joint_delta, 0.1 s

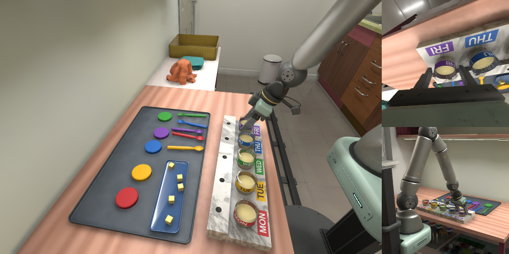R joints 31 15 11 142 16 -1 -22, 418 -134 61, 39 -11 -91, 26 96 0, 67. Torso joints 475. Base. Camera 549 442 491, 10 -77 -63, -99 -13 1

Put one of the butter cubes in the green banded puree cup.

R483473481496501530502500
